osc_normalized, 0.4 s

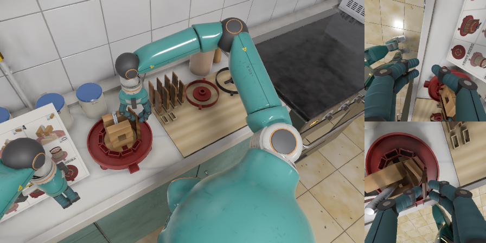R 461 -152 185, -1 -1 -100, -65 -76 2, 11, tips 0 -14 145, 12 13 146, -12 14 146. L 400 166 222, 2 -9 -100, 98 -19 4, 22, tips 0 20 145, 12 -19 147, -12 -19 146. Base. Camera 26 197 924, 33 -48 -81, -77 -64 6

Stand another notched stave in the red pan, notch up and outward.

[0.008, -0.139, 0.191, -0.008, -0.010, 0.046, 0.81, 0.000, -0.006, 0.001, 0.000, 0.000, 0.000, 0.000, 0.000, 0.000, 0.000, 0.000, 0.000, 0.000, 0.000, 0.000, 0.64, 0.000, 0.000, 0.000, 0.000, 0.000, 0.000, 0.000, 0.000, 0.000, 0.000, 0.000, 0.000]
